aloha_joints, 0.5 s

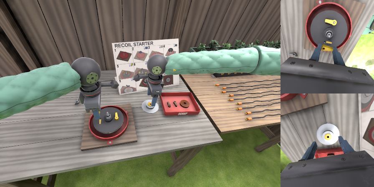R joints 117 27 -110 103 -69 78 -20, 734 -12 71, 0 0 -100, 100 0 0, 72. L joints 123 55 -111 119 109 -88 -31, 650 255 115, 0 0 -100, -100 1 0, 37. Torso joints 465. Base. Camera 302 167 560, 69 -18 -70, -20 -98 6
[2.148, 0.966, -1.931, 2.074, 1.904, -1.532, -0.542, 0.33, 2.038, 0.477, -1.928, 1.805, -1.201, 1.356, -0.352, 0.65, 0.465, 0.000, 0.000, 0.000]

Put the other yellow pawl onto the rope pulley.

[2.136, 0.965, -1.932, 2.081, 1.893, -1.520, -0.530, 0.25, 2.032, 0.483, -1.934, 1.810, -1.211, 1.351, -0.352, 0.65, 0.465, 0.000, 0.000, 0.000]
